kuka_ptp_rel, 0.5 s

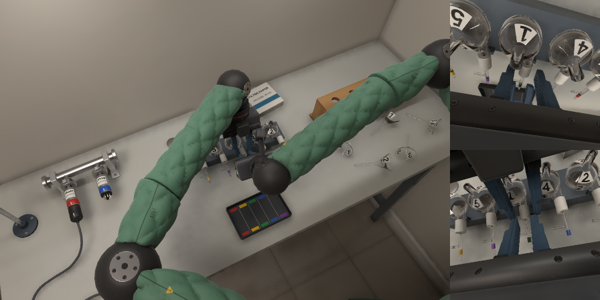R joints 102 4 -99 105 55 -93 109, 716 234 66, 71 -7 -71, -10 -99 0, 18. L joints 102 44 -100 98 112 -101 47, 747 230 60, -35 3 -94, -11 -99 0, 32. Torso joints 456. Camera 289 476 904, 48 -20 -85, -43 -90 -3

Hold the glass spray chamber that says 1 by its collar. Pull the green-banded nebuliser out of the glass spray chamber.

R: PTP_REL {A1 -0.37, A2 -0.09, A3 -0.65, A4 -0.08, A5 -0.50, A6 0.42, A7 0.39}
L: PTP_REL {A1 -0.56, A2 0.00, A3 -0.26, A4 0.15, A5 -0.48, A6 0.62, A7 -0.03}
